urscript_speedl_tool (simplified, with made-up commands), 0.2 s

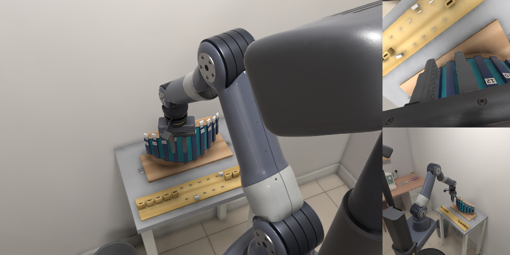R -74 789 743, 0 100 -1, -100 0 -1, 25. Base. Camera 976, -3 68 73, 100 4 0

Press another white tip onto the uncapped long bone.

speedl(in_tool([0.120, -0.088, 0.176, -0.01, -0.01, -0.29]), a=5)
rq_move(198)
set_base([0.000, 0.000, 0.00])
